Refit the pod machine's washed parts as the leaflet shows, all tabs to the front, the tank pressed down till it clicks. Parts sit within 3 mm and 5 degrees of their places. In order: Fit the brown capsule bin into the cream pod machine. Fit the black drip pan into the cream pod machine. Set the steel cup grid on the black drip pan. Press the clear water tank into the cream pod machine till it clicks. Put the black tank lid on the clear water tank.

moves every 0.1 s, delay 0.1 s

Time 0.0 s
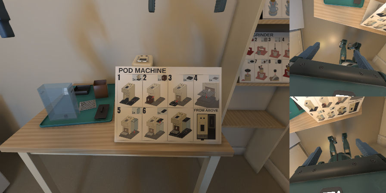C529 R519494327500600500600500496110e559476275 L420504328500600501600500496110e400483264 E501529

hold
R500498500 L500498500
R500492500e500492500 L500492500e500492500
R500484500e501483500 L500484500e500483500
R500476500e499478500 L500477500e501477500
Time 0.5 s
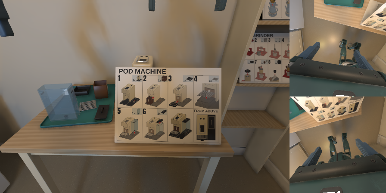C529 R519494327500600500600500496110e558476275 L420504328500600501600500496110e400483264 E501529

R500472500e492476497 L500472500e503476501
R500475500e495477498 L500474500e502477501
R500477500e497477498 L500477500e501478501
R500479500e499478499 L500479500e500479500
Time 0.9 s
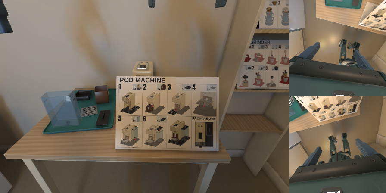C529 R519492327500600500600500497110e557476274 L420503328500600501600500496110e401484264 E501529

R500478500e500478500 L500479500e500478500
R500480500e503479501 L500480500e499479500
R500481500e504480503 L500480500e499479500
R500484500e506480502 L500484500e497480499
